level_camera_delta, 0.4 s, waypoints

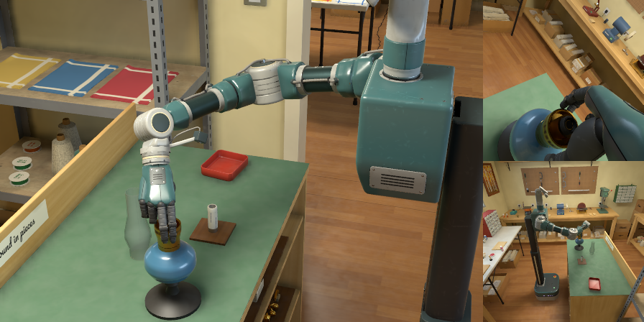R -170 870 1272, 1 100 2, 12 2 -99, 74, tips 15 3 124, 24 91 126, 7 91 125, -10 42 63, -21 39 57. Base. Camera 1084, 0 49 87, 100 1 0

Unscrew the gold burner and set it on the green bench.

R500500500500579502499t500501500i500499500m500499500r500499502l500500501 B500499500
